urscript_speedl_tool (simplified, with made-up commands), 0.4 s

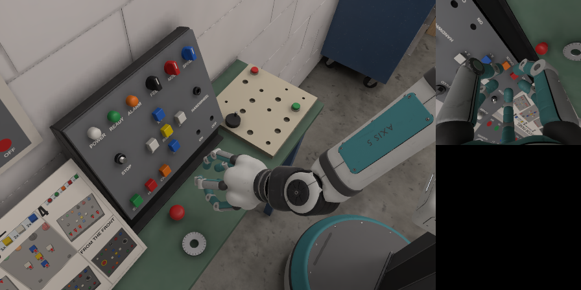R 11 657 362, -62 64 45, -59 0 -81, 37, tips 0 -27 147, 25 -8 146, 15 21 146, -15 22 146, -25 -8 146. Base. Camera 831, 3 83 56, 100 -4 0

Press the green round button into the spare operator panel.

speedl(in_tool([0.018, -0.168, -0.066, 0.00, 0.66, -0.01]), a=5)
rq_move(195)
set_thumb([0.000, 0.000, 0.000])
set_index([0.000, 0.000, 0.000])
set_middle([0.000, 0.000, 0.000])
set_ring([0.000, 0.000, 0.000])
set_little([0.000, 0.000, 0.000])
set_base([0.000, 0.000, 0.000])
